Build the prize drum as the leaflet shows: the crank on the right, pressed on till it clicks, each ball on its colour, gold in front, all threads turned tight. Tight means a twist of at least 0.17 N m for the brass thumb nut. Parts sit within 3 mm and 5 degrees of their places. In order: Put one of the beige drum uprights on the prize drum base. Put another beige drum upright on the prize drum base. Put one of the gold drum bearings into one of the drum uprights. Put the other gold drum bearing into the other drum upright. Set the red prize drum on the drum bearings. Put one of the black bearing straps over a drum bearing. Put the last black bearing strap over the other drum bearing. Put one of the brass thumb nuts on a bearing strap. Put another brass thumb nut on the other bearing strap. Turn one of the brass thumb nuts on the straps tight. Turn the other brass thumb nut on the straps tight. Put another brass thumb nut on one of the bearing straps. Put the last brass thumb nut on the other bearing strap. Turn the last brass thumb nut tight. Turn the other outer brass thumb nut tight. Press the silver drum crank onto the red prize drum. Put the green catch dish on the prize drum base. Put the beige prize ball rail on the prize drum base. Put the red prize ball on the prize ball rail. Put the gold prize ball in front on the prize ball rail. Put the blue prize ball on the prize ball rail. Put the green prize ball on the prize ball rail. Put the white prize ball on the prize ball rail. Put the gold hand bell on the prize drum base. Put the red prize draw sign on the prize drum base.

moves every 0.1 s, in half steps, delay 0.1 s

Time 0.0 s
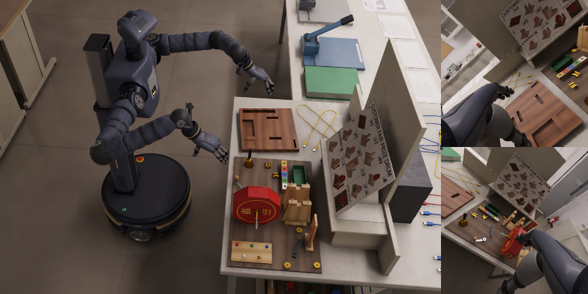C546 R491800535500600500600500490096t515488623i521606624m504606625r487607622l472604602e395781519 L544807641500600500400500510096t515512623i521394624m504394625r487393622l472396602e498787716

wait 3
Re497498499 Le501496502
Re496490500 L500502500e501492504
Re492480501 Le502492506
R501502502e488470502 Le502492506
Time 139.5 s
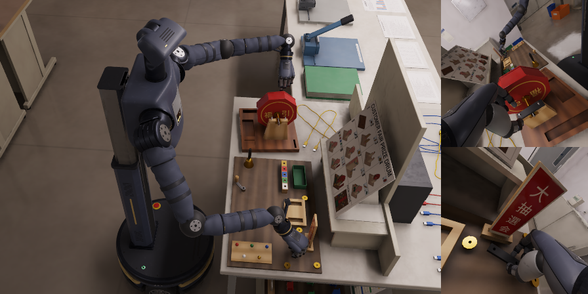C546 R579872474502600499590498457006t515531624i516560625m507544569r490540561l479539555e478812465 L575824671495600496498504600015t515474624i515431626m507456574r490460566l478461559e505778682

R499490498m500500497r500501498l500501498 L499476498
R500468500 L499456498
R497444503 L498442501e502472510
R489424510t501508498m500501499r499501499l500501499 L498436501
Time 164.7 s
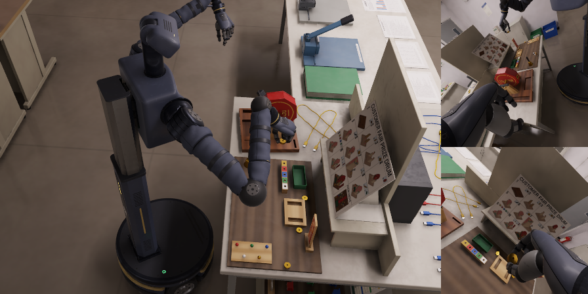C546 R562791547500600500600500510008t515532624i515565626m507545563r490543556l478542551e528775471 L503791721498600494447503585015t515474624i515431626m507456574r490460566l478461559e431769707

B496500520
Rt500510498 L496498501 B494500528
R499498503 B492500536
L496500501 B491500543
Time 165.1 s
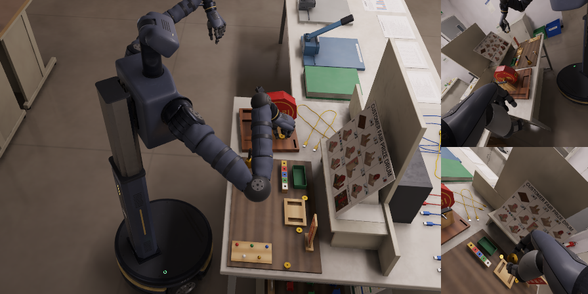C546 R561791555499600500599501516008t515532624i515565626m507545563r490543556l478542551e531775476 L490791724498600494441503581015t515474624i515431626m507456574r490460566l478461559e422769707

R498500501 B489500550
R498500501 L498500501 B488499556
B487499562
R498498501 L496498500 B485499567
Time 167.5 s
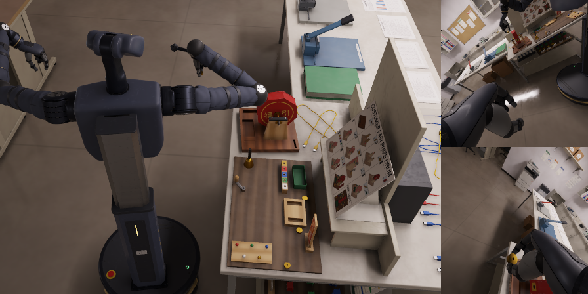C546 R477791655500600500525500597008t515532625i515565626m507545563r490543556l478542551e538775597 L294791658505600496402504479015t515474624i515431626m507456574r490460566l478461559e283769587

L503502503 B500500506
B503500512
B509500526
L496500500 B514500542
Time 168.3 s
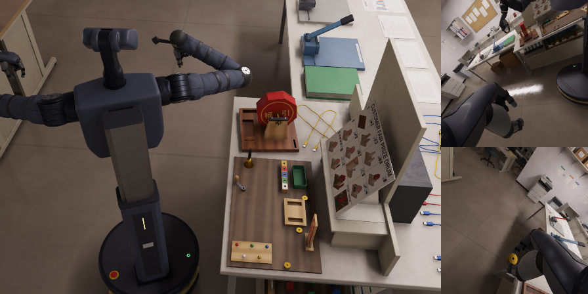C546 R450791675500600499504501600008t515532625i515565626m507545563r490543556l478542551e523775626 L270791640505600497409503459015t515474624i515431626m507456574r490460566l478461559e274769570

B521501564
B518501557
B515500545
R503498497 B510500528
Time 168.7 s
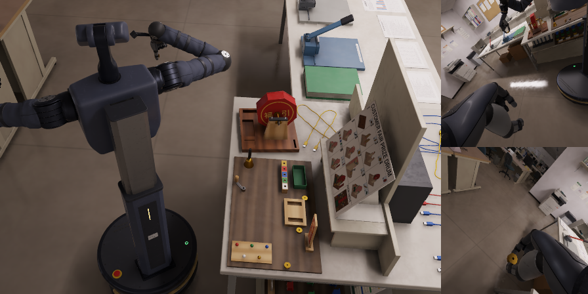C546 R422791688500600499486501599008t515532625i515565626m507545563r490543556l478542551e502775655 L252792621506600498418504443015t515474624i515431626m507456574r490460566l478461559e268769552

L503498501 B504500513
R508500497 L505496502 B500500505
B499500508
B498500516
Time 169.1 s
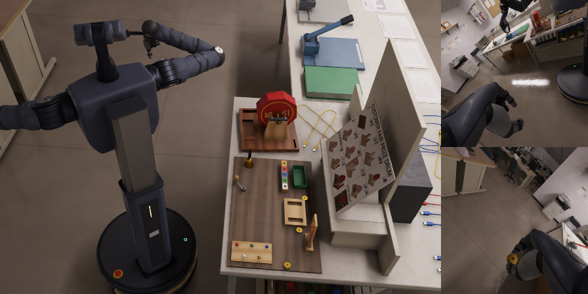C546 R416791690500600499482501598008t515532625i515565626m507545563r490543556l478542551e495775662 L249791616506600498420504440015t515474624i515431626m507456574r490460566l478461559e268769546

B498500525
B497500532
R496498500 L497500497 B496500539
L500498496 B496500545
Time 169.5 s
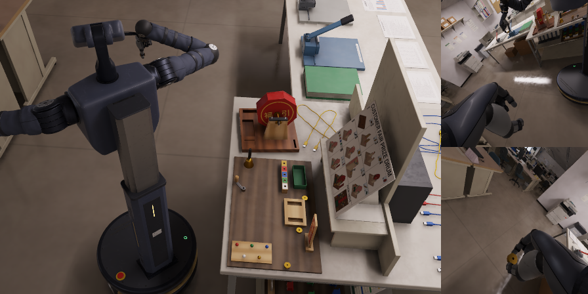C546 R405791689500600499474501596008t515532625i515565626m507545563r490543556l478542551e488775667 L244792602506600498426503433015t515474624i515431626m507456574r490460566l478461559e269769536

B496500551
R500500500 B495500557
L499502498 B494500563
B494500567
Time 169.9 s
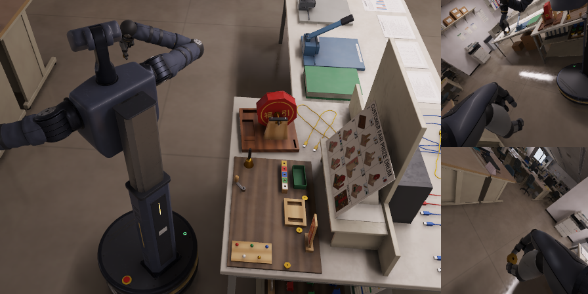C546 R384791686500600499458501591008t515532625i515565626m507545563r490543556l478542551e470775677 L240791572506600500438503422015t515474624i515431626m507456574r490460566l478461559e275769513

B494499571
B493499575
R500500500 B493499577
B493499579
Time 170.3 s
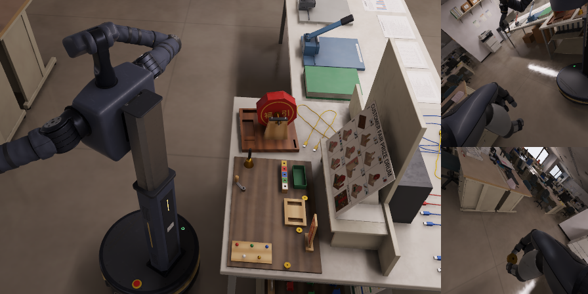C546 R358791675500600499439501579008t515532625i515565626m507545563r490543556l478542551e444775686 L243792532506600501457503410015t515474624i515431626m507456574r490460566l478461559e290769483

B493499581
B493499582
B493499581
B493499581
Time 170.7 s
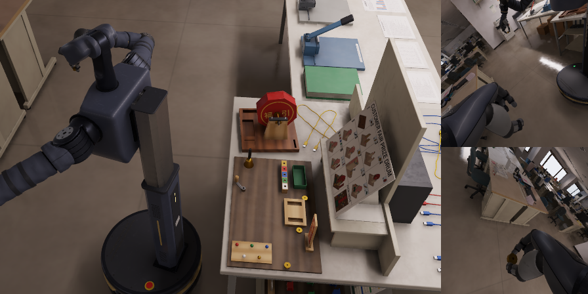C546 R331791657500600500421501561008t515532625i515565626m507545563r490543556l478542551e412775689 L256792490506600503480504402015t515474624i515431626m507456574r490460566l478461559e313769454

B493499580
B493499578
B493499575
B494499572
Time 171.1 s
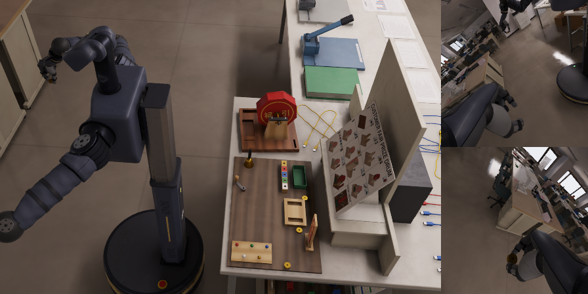C546 R311791633501600500409501540008t515532625i515565626m507545563r490543556l478542551e381775684 L278792453505600504505504400015t515474624i515431626m507456574r490460566l478461559e343769431

B494499568
B494499564
B495499559
B496499554
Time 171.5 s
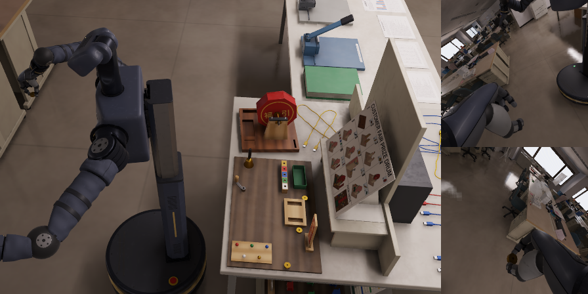C546 R299791609501600500402501521008t515532625i515565626m507545563r490543556l478542551e356775673 L304792426504600505525504403015t515474624i515431626m507456574r490460566l478461559e373769419

R501500502 B496499548
B497499542
L499498503 B497499535
B498499528
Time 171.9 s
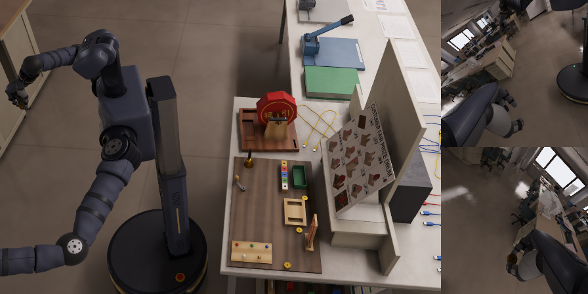C546 R294791592500600500400500507008t515532625i515565626m507545563r490543556l478542551e341775663 L324791412503600505539504408015t515474624i515431626m507456574r490460566l478461559e395769414

R501500502 B498499520
L498500501 B499499513
R501500504 L497500503 B500499507
hold
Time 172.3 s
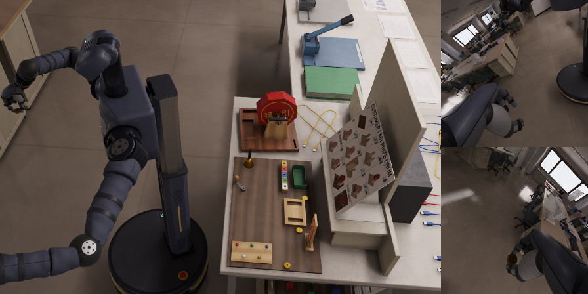C546 R292791586500600500400500501008t515532625i515565626m507545563r490543556l478542551e334775658 L333791407503600505544504410015t515474624i515431626m507456574r490460566l478461559e405769413

R498500501 L498500501
hold
hold
hold
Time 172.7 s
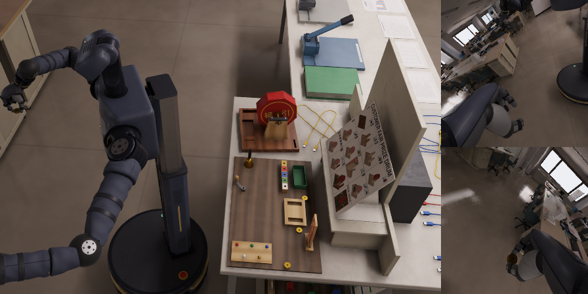C546 R292791586501600500400501501008t515532625i515565626m507545563r490543556l478542551e334775658 L332791407503600505544503410015t515474624i515431626m507456574r490460566l478461559e405769413

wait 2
B500500502
B502500511
B505500526
R499500496 L501502497 B508500542
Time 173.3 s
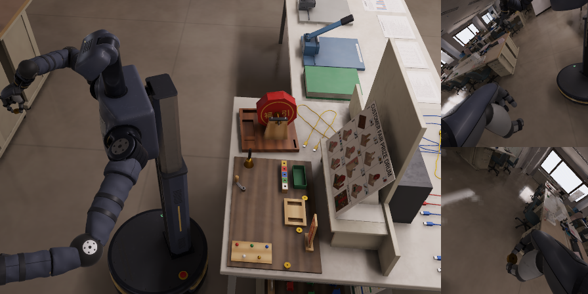C546 R291791584500600500400500500008t515532625i515565626m507545563r490543556l478542551e332775657 L334791406503600505545503411015t515474624i515431626m507456574r490460566l478461559e406769412

L502502495 B510501556
L502502495 B511501566
R501498497t500511496 L503500497 B512501572
R502498499 B513501574
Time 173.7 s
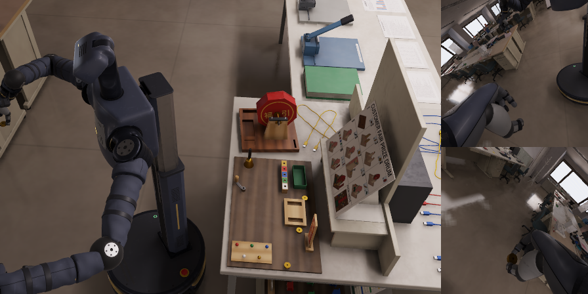C546 R284791562501600500401501485008t515532625i515565626m507545563r490543556l478542551e314775640 L353791393502600506558503418015t515474624i515431626m507456574r490460566l478461559e424769410

B514501573
R500500500 L500500500 B513501569
B511501562
B509501551
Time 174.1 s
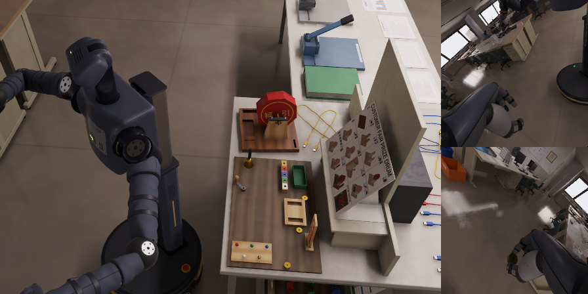C546 R279791531501600500407501465008t514532624i515565626m507545563r490543556l478542551e292775613 L383791379501600506573504432015t515474624i515431626m507456574r490460566l478461559e448769411

L501498504 B507500536
L497498503 B504500520
R498500505 B501500508
R498500507 L495498504 B497500509
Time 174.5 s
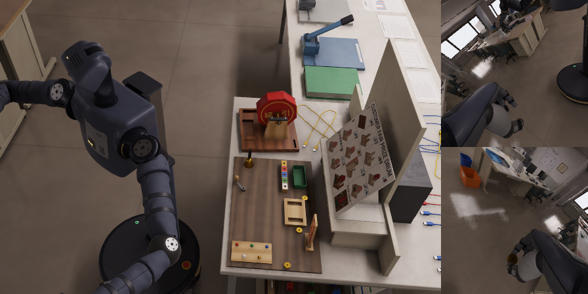C546 R280791513500600500411501454008t514532624i515565626m507545563r490543556l478542551e283775596 L400792374500600506581504441015t515474624i515431626m507456574r490460566l478461559e461769414

B492500518
R504498500 B487500530
B483500539
L508500499 B480499548
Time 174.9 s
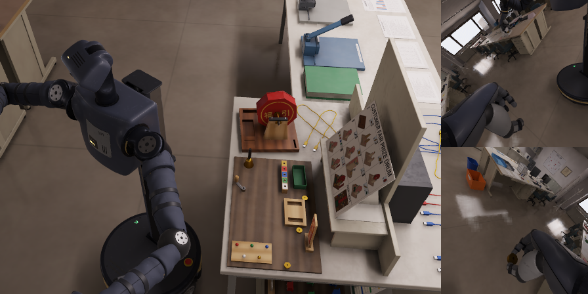C546 R284791508501600500414501448008t514532624i515565626m507545563r490543556l478542551e282775591 L412792377500600506584503446015t515474624i515431626m507456574r490460566l478461559e471769420

B476499556
R500500500 L501498502 B473499563
L501498504 B471499568
Rt502510497 B470498574
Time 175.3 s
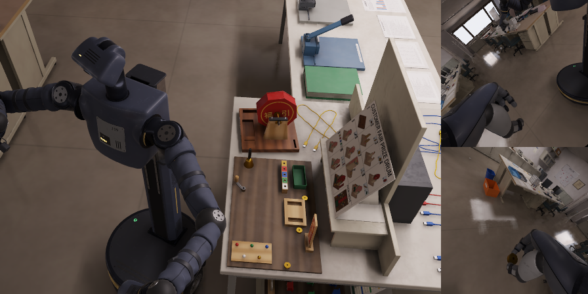C546 R298791494501600500425501434008t514532624i515565626m507545563r490543556l478542551e282775576 L447792388499600506592503462015t515474624i515431626m507456574r490460566l478461559e498769440

B470498577
B470498576
B470498573
R498500501 B471498571
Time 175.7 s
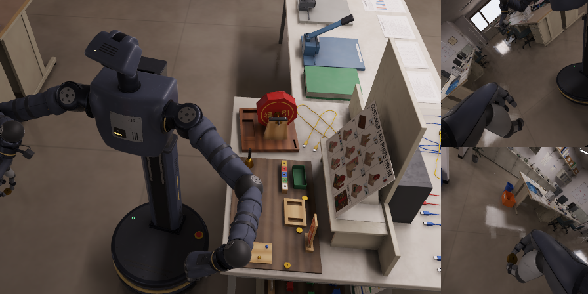C546 R321791481500600500442501419008t515532624i515565626m507545563r490543556l478542551e286775556 L491792412497600505599504485015t515474624i515431626m507456574r490460566l478461559e527769474

B473498566
B476499559
R497500499 B479499551
B483499543
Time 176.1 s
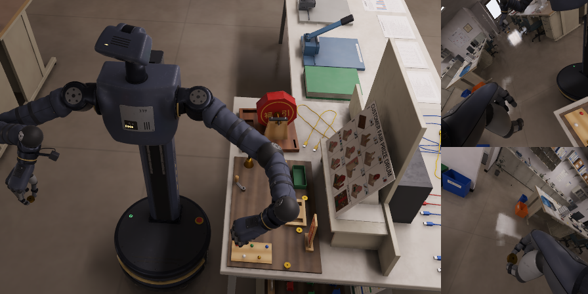C546 R343790474500600500460500408008t515532624i515565626m507545563r490543556l478542551e293776540 L523791441496600505600504505015t515474624i515431626m507456574r490460566l478461559e546769509

B487499534
L497500497 B492499523
R497502499 L497500497 B496500512
R496502500 L496500495 B501500509
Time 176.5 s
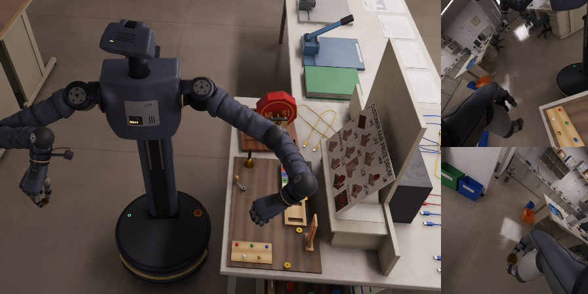C546 R354790472500600500469500405008t515532624i515565626m507545563r490543556l478542551e297775533 L536791458496600504599504515015t515474624i515431626m507456574r490460566l478461559e552769528

B506500520
R501500497 B510500537
L506502500 B513500552
B516501562
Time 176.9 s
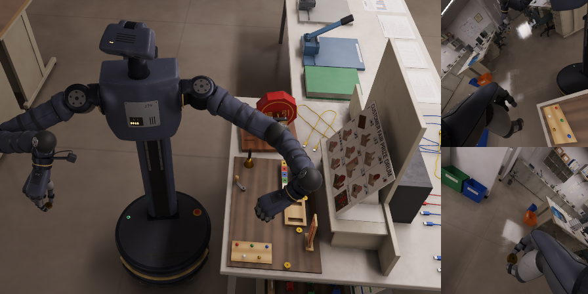C546 R362791464501600500477500403008t515532624i515565626m507545563r490543556l478542551e303775517 L544791463496600504597503522015t515474624i515431626m507456574r490460566l478461559e557769537

L505502502 B518501569
R502500499 B518501570
B518501567
B516501561
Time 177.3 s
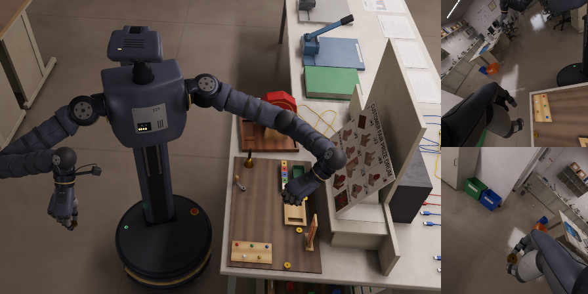C546 R386791448500600501494501400008t515532624i515565626m507545563r490543556l478542551e316775493 L566792480495600503592503539015t515474624i515431626m507456574r490460566l478461559e564769552

B513501551
B510500537
R497498503 B506500520
L496498500
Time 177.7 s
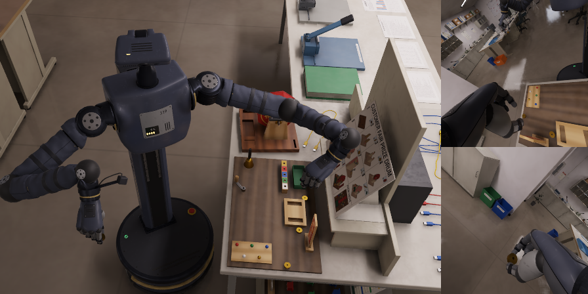C546 R408791438500600501509501400008t515532624i515565626m507545563r490543556l478542551e332775471 L582792497494600502585504553015t515474624i515431626m507456574r490460566l478461559e568769568

R492500501 L495498498
hold
hold
L502500499
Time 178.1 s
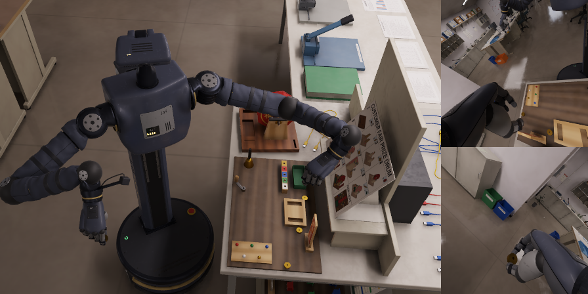C546 R409791437500600500511500401008t515532624i515565626m507545563r490543556l478542551e333775470 L582791498495600502584503554015t515474624i515431626m507456574r490460566l478461559e568769569

hold
hold
hold
L495514493500494500500t500505500i500496499
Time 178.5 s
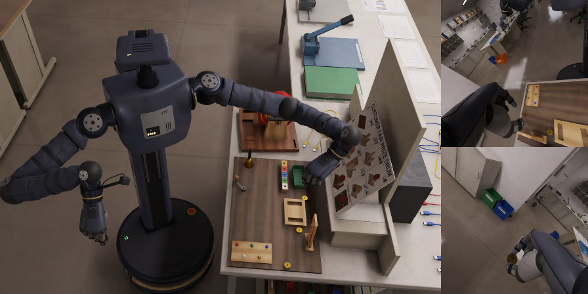C546 R409791437500600501511500401008t515532624i515565626m507545563r490543556l478542551e333775470 L582792497494600502584503554015t515474624i515431626m507456574r490460566l478461559e568769569

L493532481500488500500
L489556470499478498500
L484574457499470498500i500499500
L482586451501466497500
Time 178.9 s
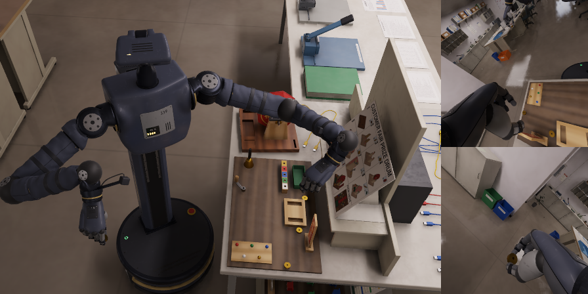C546 R409791437500600500511500401008t515532624i515565626m507545563r490543556l478542551e333775471 L580798493495600502579503562022t515479624i515428625m507456574r490460566l478461559e568772570

L479590448501464497500
L478594446499462496500
L478594446499462496500
L479594448499462496500e486536492
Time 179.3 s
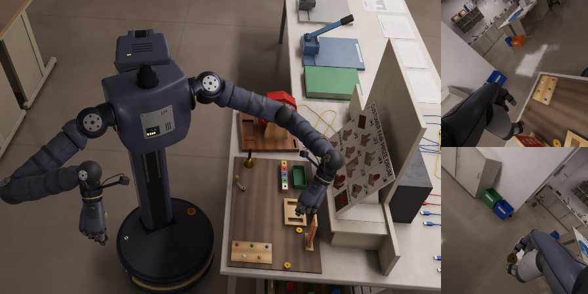C546 R409791437500600501511500401008t515532624i515565626m507545563r490543556l478542551e333775471 L576818482496600501559501580022t515479624i515428625m507456574r490460566l478461559e565781570

L480594446499462496500e484534487
L480594446499462496500
L478594446499464498500
L479590448499464496500
